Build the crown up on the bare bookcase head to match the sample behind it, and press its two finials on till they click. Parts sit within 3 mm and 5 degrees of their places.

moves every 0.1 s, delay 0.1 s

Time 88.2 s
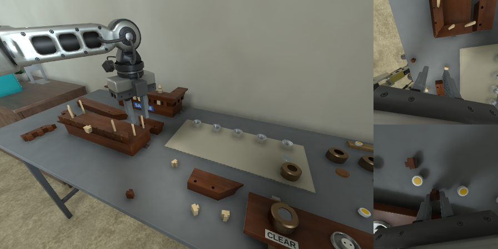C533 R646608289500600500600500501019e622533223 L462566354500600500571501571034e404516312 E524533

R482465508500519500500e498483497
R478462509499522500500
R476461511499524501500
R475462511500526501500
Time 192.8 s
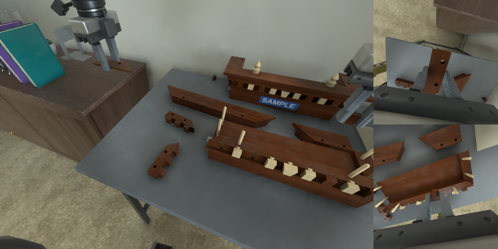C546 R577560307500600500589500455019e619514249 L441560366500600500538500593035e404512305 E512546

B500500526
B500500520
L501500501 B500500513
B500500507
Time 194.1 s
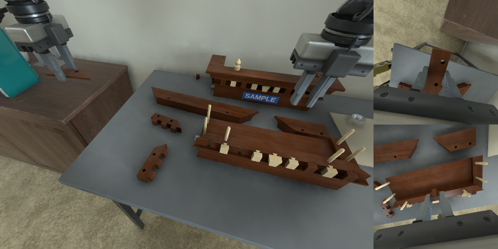C546 R549560328500600500599500485019e607514287 L401560342500600500506500600035e386512271 E493546

E431500
hold
hold
hold
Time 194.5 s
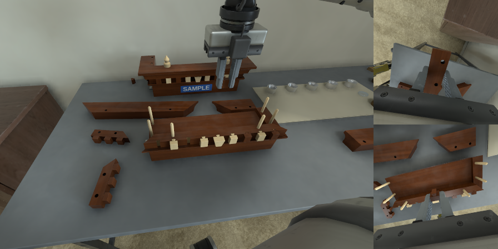C546 R519560339500600500599500515019e586514316 L374560309500600500477500597035e379512237 E477546

hold
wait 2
L501500500
L506501501500503500500
L512501503500507500500
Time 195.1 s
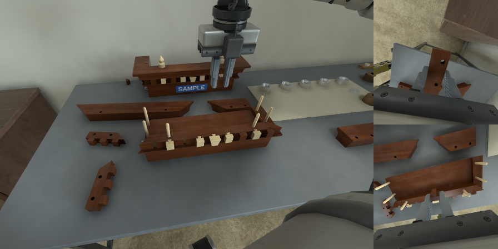C546 R518560339500600500599500516019e586514317 L373560308500600500477500597035e379512236 E476546

L523503506500512500500
L533505509500516500500
L541506511500521500500
L547507512500524500500
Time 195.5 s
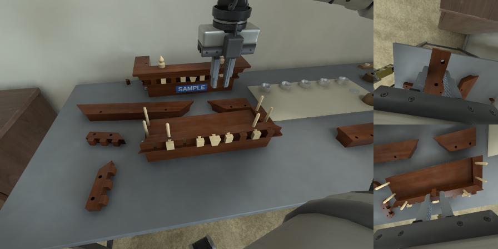C546 R518560340500600500599500516019e586514317 L385562311500600500497500600035e381512240 E476546

L549507512500525500500
L549507512500525500500
L550507513500525499500
L550507513500525499500e516497523
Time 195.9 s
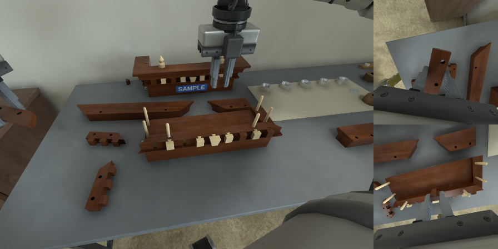C546 R518560340500600500599500516019e586514317 L407565317500600500535500594035e385512249 E476546

L549507512500525500500
L549507512500525500500
L549507512500525500500
L549507513500525500500
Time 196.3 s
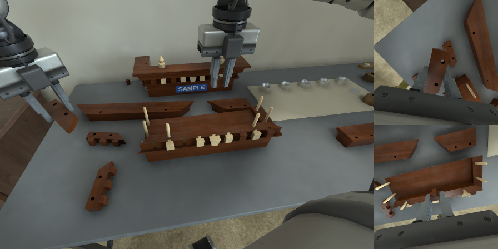C546 R518560340500600500599500516019e586514317 L429568322500600500568500573035e395512261 E476546

L549507513501525499500
L549507512501524499500
L548507512500524500500
L545508512500523500500
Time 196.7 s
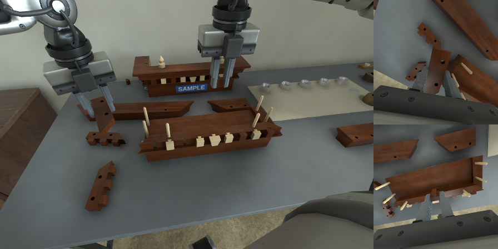C546 R518560339500600500599500516019e586514317 L450572328500600500590500543035e408514272 E476546

L537508510500519500500
L528508507501514500500
L517506504501509500500
L507504502500504499500
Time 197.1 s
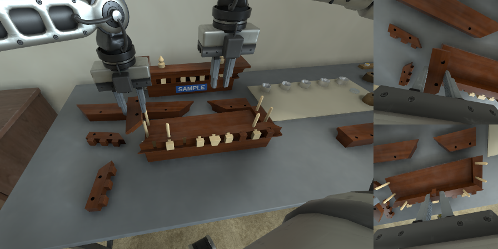C546 R518560339500600500599500516019e586514317 L465575331500600500598500517035e417517278 E476546

L502502501
L500501500500500500500
hold
hold
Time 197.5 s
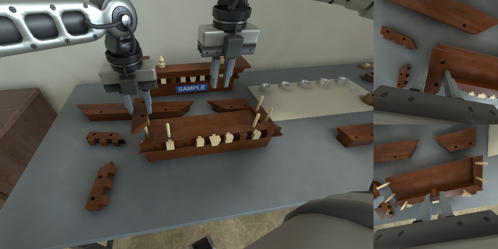C546 R518560339500600500599500516019e586514317 L466576332500600500599500515035e418517278 E476546

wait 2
L500501500
L500503501
L499505501
L499506501
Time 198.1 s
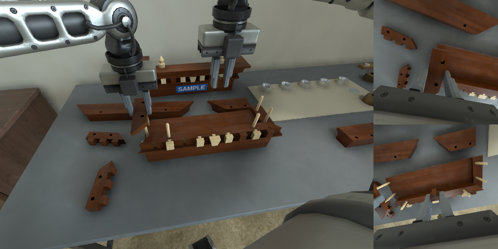C546 R518560339500600500599500516019e586514317 L466577332500600500599500515035e418518279 E476546

L499506501
L499506500
L499506501
L499506500
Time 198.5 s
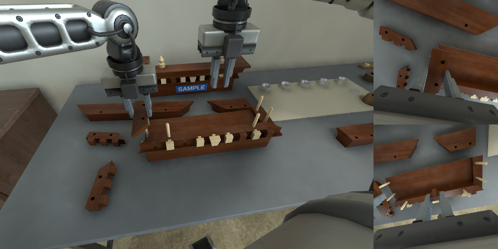C546 R518560340500600500599500516019e586514317 L466579332500600500599500515035e417519279 E476546

L499505500
L499506500
L499506500
L499506500
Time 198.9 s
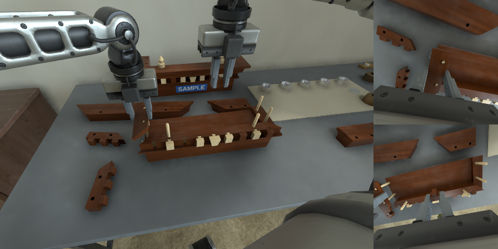C546 R518560340500600500599500516019e586514317 L466582332500600500599500515035e417520279 E476546

L499505500
L499506500
L499506500
L500506500
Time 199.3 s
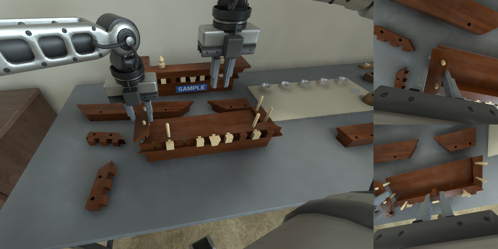C546 R518560340500600500599500516019e586514317 L466584332500600500599499515035e417522279 E476546

L500506500
L500506500
L500505500
L500505500
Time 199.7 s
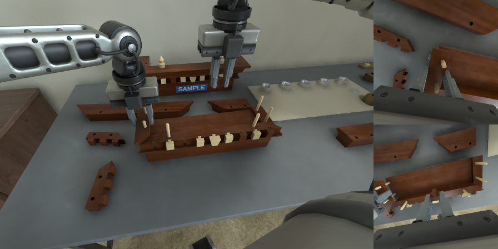C546 R518560339500600500599500516019e586514317 L466587332500600500599500515035e417523279 E476546

L500506500
L500506500
L500506500
L500505500
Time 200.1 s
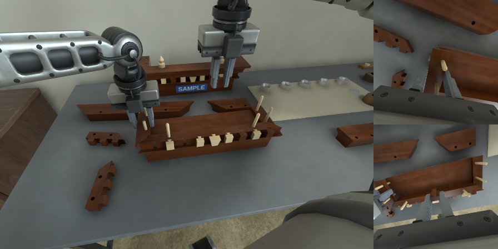C546 R518560339500600500599500516019e586514317 L466589332500600500599500515035e417524280 E476546

L500505500
L500505500
L500506500
L500506500
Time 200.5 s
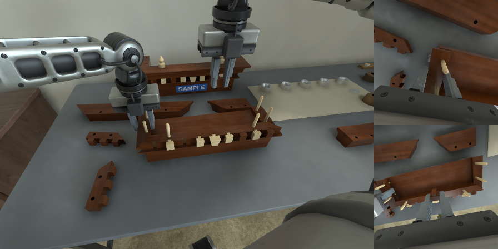C546 R518560339500600500599500516019e586514317 L466592332500600500599500515035e417525280 E476546

L500506500
L500505500
L500505500
L500505500
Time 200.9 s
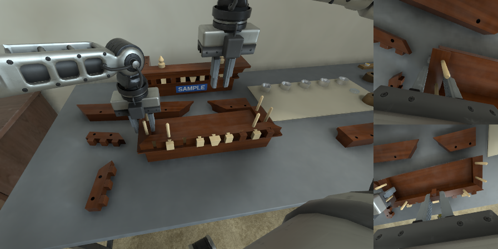C546 R518560339500600500599500516019e586514317 L466594332500600500599500515035e418527280 E476546

L500504500
hold
hold
L500501500500500500513
hold
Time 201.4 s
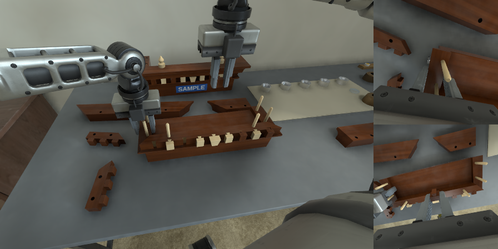C546 R518560340500600500599500516019e586514317 L466595332500600500599500515035e418527280 E476546

hold
hold
L500497500
L500494500
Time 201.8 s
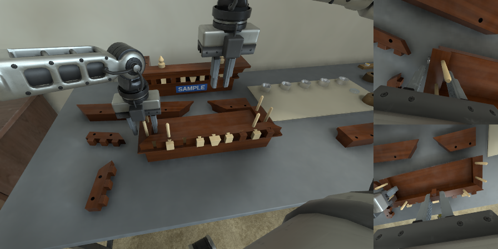C546 R518560339500600500599500516019e586514317 L466595332500600500599500515048e418527280 E476546

L500488500
L500480500
L500473500
L499468499
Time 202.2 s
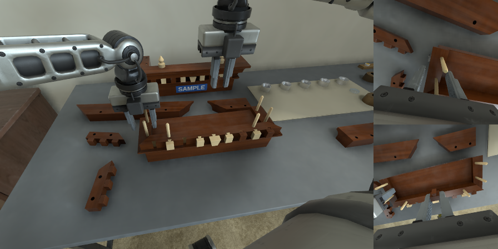C546 R518560339500600500599500516019e586514317 L466587332500600500599500515048e417523279 E476546

R499501498 L495467495e496479494
R496504495 L490471488499501500500
R490509489 L485478480499502500508
R484516482 L479487473500503500500
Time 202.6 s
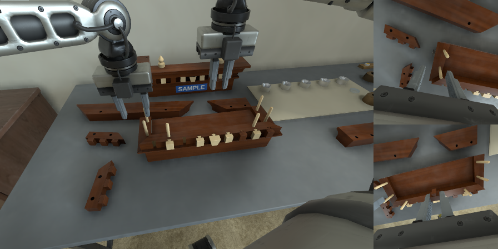C546 R516562337500600500599500516019e585514318 L462574327500600500599500514052e412515275 E476546

R479521476 L474498469500503500500
R475525470 L473509468500503500500
R473527468 L474519469500503500500
R473528469 L477527471499503500500
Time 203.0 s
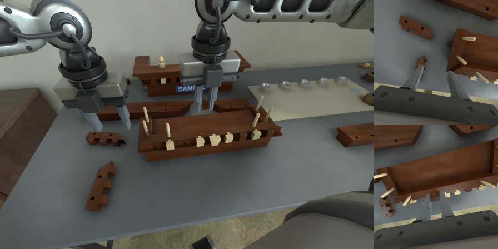C546 R505572325501600500599499516019e577515322 L451577313500600501600500509056e397515265 E476546

R476526473e475501511 L480531475499503500500
R482522479e479500508 L483531479
R488516485 L487526483500501500500
R494511492 L491518489500501500500
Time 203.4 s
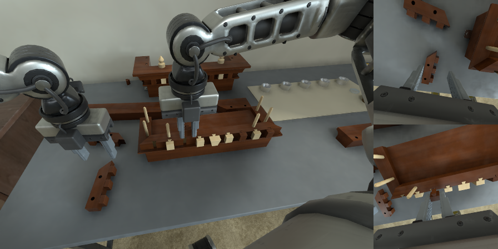C546 R497582315500600500599500516019e567516326 L443590304500600500600500506056e389521258 E476546

R498506498 L495511494
L498505498
R500500500
hold
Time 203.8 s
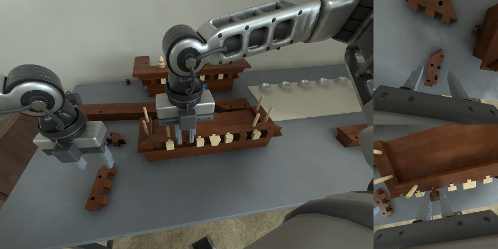C546 R496584314500600500599500516019e566517326 L442593302500600500600500505056e388523257 E476546

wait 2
R500502501501501501500
R500504501
R501505501501500500500
R501505500
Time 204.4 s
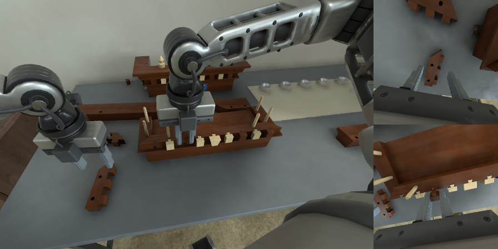C546 R496585315499600501599500515019e567517326 L442593302500600500600500505056e388523257 E476546

R500505500
R500505500
R500505500
R500505500
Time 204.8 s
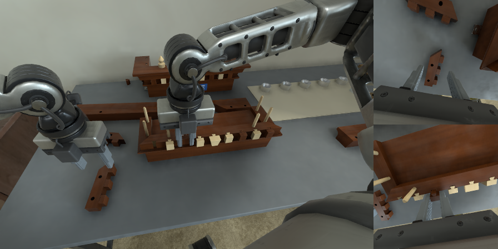C546 R497587315500600501599500515019e566518327 L442593302500600500600500505056e388523257 E476546

R499505500
R499504500
R500504500
R500505500
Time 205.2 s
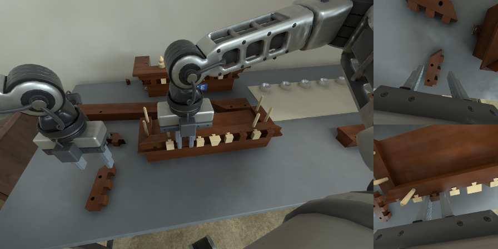C546 R496589315500600501599500515019e566519327 L442593302500600500600500505056e388523257 E476546

R500506500
R500504500
hold
hold
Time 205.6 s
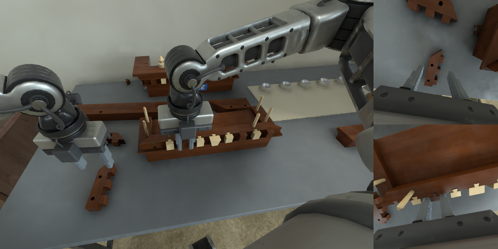C546 R496591315500600501599500515019e566520327 L442593302500600500600500505056e388523257 E476546

R500500500500500500510 L500505495
R500500501500500500505 L501512490
R500496500 L501521486
R500490500 L500526486
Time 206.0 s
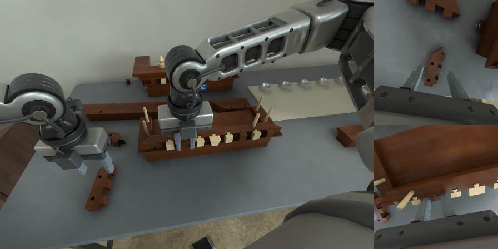C546 R496590315500600501599500515024e566520327 L442598298500600500600500506056e386525256 E476546

R500481500 L500527491
R500474500 L501524497
R501469501500499500500 L501517499
R503467504500497500500 L500509500500500500460
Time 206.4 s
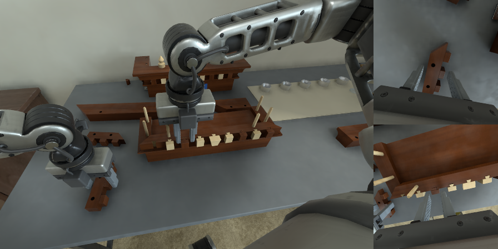C546 R496580315500600502599500516024e567515326 L442608296500600500600500505056e386530256 E476546

R508472511500492500500 L500504500500500500460
R513481519500486500540e516496493 L500501500500500500460
R519492529499479499540e521502493 L500501500500500500490
R524501536500473499540 L500501500500500500490
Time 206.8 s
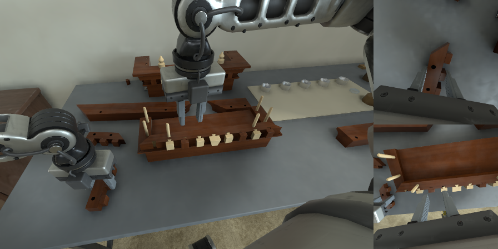C546 R502571323500600501593500536062e574514323 L442609296500600500600500506039e386531257 E476546

R527506539500470500514 L500501500500500500490
R528509541500469500500
R527512542500468499500
R527514542501468499500
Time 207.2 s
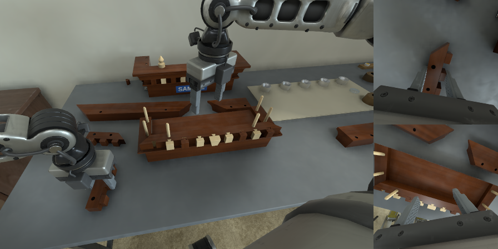C546 R514575341500600500568500574076e583521320 L442609296500600500600500505039e386531257 E476546

R528515541501468500500
R528517541500468500500
R527520541500468500500
R527521540501469500500e500506501
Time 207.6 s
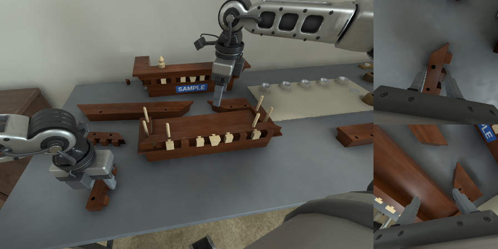C546 R526582359499600499526501597076e586526319 L442609296500600500600500506039e386531257 E476546

R524520536501472500500
R520517530501476500500
R514514521501483499500
R508508513501490499500
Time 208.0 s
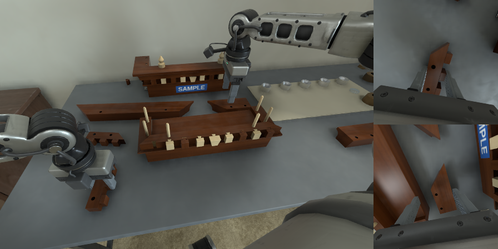C546 R535590372500600500491500600076e585528320 L442609296500600500600500506039e386531257 E476546

R503503506500495500500
hold
hold
hold
R500500500
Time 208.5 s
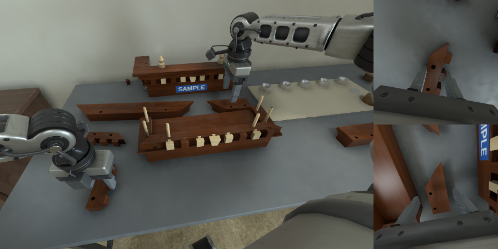C546 R536591374500600500487500599076e585529321 L442609296500600500600500506039e386531257 E476546

R503503501 L500498500
R508508501 L500494500
R512516501 L500486501500503500500e499489498
R514524501 L502479503500507500500
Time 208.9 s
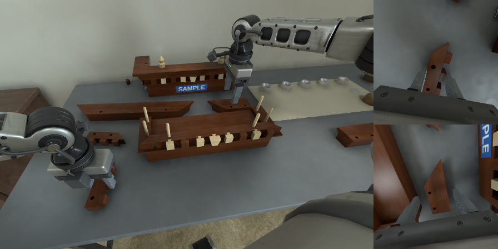C546 R539595374500600500487500599076e586530320 L442606296500600500600500504039e386529256 E476546

R512527502 L504474506500513500500
R506526501 L506471509500521500500
R502520500 L507471511500528500500
R500513500 L509473513500533500500
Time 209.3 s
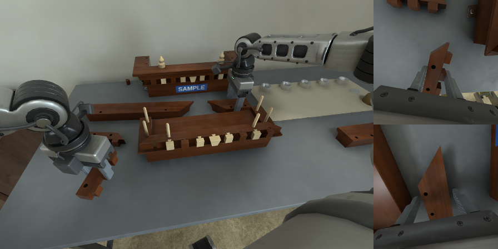C546 R543605375500600500487500599076e587534320 L445594300500600500596500474039e388523257 E476546

R500506500501500500460 L510475514500536500500
R500502500500500500460 L510476515500538500500
R500501500500500500460 L510478515500538500500
R499500500500500500490 L511481514500537500500e512492510
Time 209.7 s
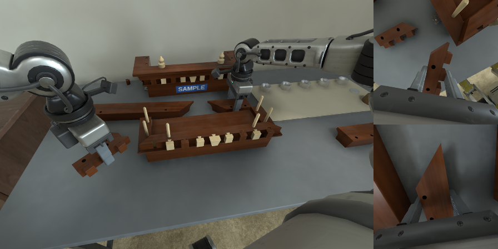C546 R543607375500600500487500599059e586535320 L449584306500600499567499426039e393520262 E476546

R500500500500500500490 L510483514501537500500
R500500500500500500490 L510484515501538500500
L510486515500538500500
L510487514500537500500
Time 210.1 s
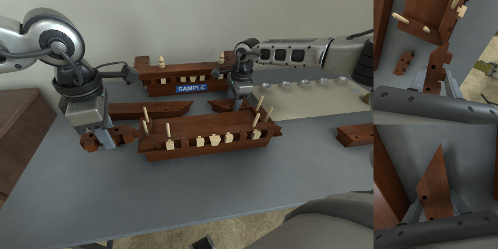C546 R543607375500600500487500599059e586535320 L454576312500600500517500401039e398518266 E476546

L510489514500537500500
L510492515500537500500
L511493515500538500500
L511495514500538500500
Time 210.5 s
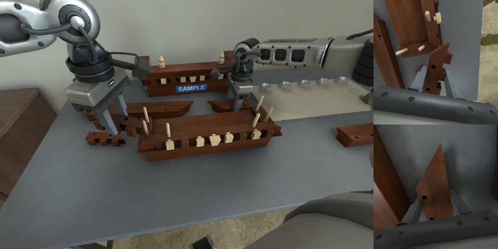C546 R543607375500600500487500599059e586535320 L458572319500600499461500408039e404519271 E476546

L510497514501537500500
L509498515501537500500
L510500515500537500500e515501509
L510502514500537500500
